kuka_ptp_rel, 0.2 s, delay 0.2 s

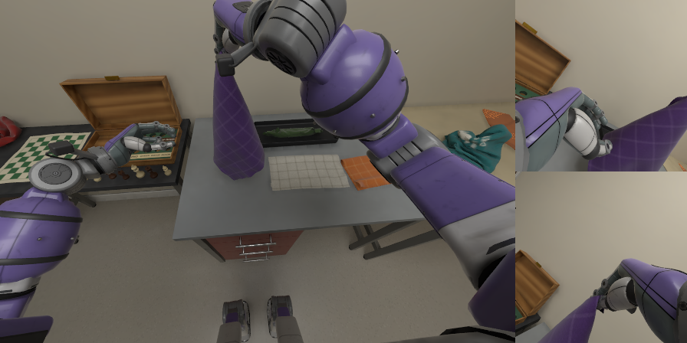R joints 78 23 -46 123 19 -79 44, 533 25 1214, 56 25 -79, 72 32 62, 0, tips 15 48 124, 28 49 125, 6 53 126, -10 43 56. L joints 18 41 4 109 95 -42 30, 486 198 1041, 16 -95 -26, -99 -16 0, 26, tips 15 -26 124, 24 -67 125, 6 -67 125, -10 -40 66. Torso joints 485. Base. Head -5 55. Camera 129 -6 1366, 57 -5 -82, -9 -100 0

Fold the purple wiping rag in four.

L: GRIP(25.8)
